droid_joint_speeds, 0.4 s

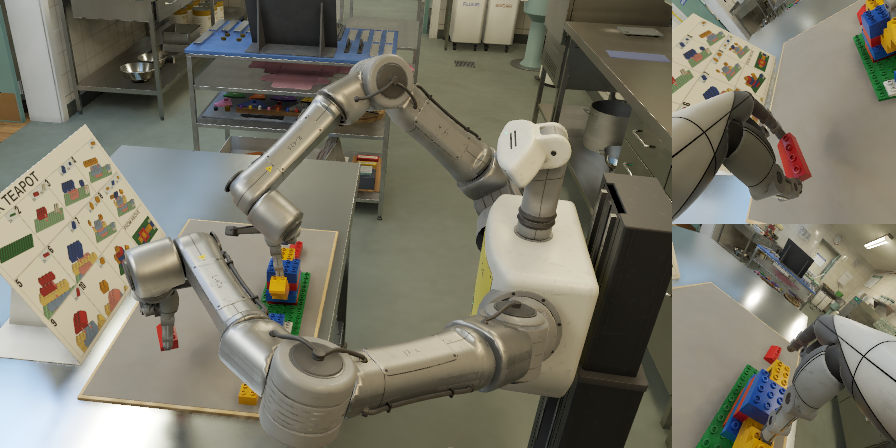R joints 137 21 -127 85 -61 97 -38, 544 -59 970, 3 -24 -97, 13 -96 25, 73, tips 9 -10 133, 16 112 134, 6 47 80, -11 43 71. L joints 91 69 -77 100 110 -54 -9, 685 204 949, 0 0 -100, -53 85 0, 39, tips 12 -12 134, 17 -86 136, 7 -48 68, -11 -46 60. Torso joints 546. Base. Camera 242 1046 1702, 14 -85 -50, -98 -18 3

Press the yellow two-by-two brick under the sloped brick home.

[-0.03, -0.02, 0.00, 0.00, -0.01, -0.02, 0.02, 0.29, 0.000, 0.000, 0.000, 0.000, 0.000, 0.000, 0.000, 0.000, 0.000, 0.000, 0.000, 0.000, 0.00, 0.00, 0.00, -0.01, 0.00, 0.00, -0.01, 0.77, 0.000, 0.000, 0.000, 0.000, 0.000, 0.000, 0.000, 0.000, 0.000, 0.000, 0.000, 0.000, 0.000, 0.000, 0.000, 0.000]
